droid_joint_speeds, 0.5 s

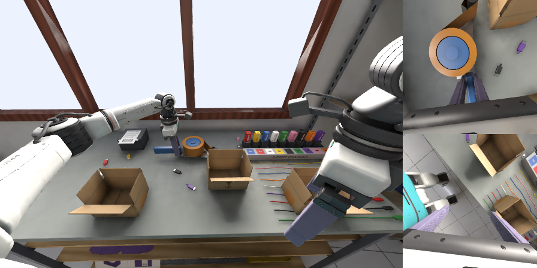R joints 114 38 -88 117 -65 96 18, 352 -124 210, 0 0 -100, 88 -47 0, 128. L joints 82 41 -80 65 -93 88 -46, 586 301 39, 3 -9 -100, -94 -35 0, 22. Torso joints 318. Base. Head 19 34. Camera 154 29 485, 78 27 -57, 33 -95 0

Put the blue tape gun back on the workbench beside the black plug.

[0.00, 0.00, 0.00, -0.01, 0.00, 0.00, 0.00, 0.00, -0.07, -0.01, -0.02, -0.03, -0.02, -0.08, -0.02, 1.00, 0.000, 0.000, 0.000, 0.000, 0.00, 0.00]
